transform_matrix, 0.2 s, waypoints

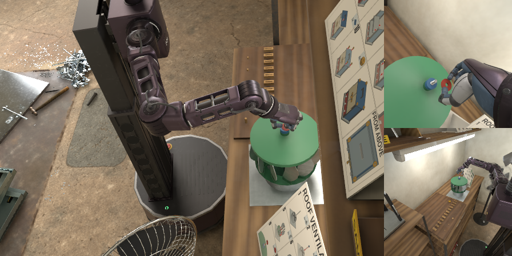R 483 -463 284, 0 0 -100, 100 6 0, 12, tips 15 22 91, 14 55 92, 5 37 55, -9 35 48, -18 34 44. Base. Camera 379 -1284 1356, -13 62 -77, 98 -2 -18
matrix: -0.062 0.998 -0.004 0.483 0.998 0.062 -0.003 -0.463 -0.003 -0.004 -1.000 0.284; gripper: 0.012; thumb: 0.015 0.022 0.091; index: 0.014 0.055 0.092; middle: 0.005 0.037 0.055; ring: -0.009 0.035 0.048; little: -0.018 0.034 0.044
base: 0.000 0.000 0.000

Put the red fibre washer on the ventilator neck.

matrix: -0.062 0.998 -0.009 0.481 0.998 0.063 0.015 -0.448 0.016 -0.008 -1.000 0.281; gripper: 0.000; thumb: 0.015 0.025 0.089; index: 0.015 0.050 0.090; middle: 0.005 0.038 0.055; ring: -0.009 0.036 0.048
